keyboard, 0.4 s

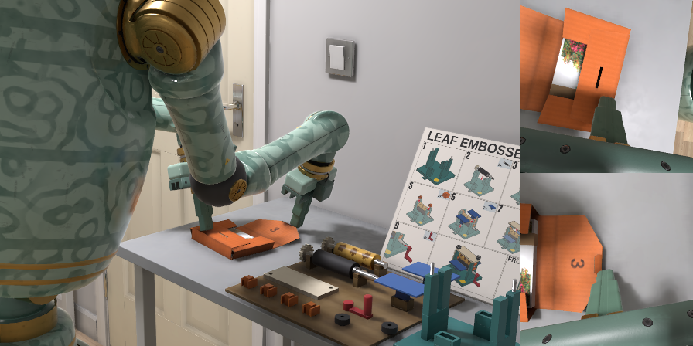R 80 532 1552, -22 94 28, 64 -8 77, 0. L -99 520 1490, 16 94 -31, -79 -7 -61, 0. Camera 558, 0 27 96, 100 -1 0

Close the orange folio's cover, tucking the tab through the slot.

R> a3 r8 s2
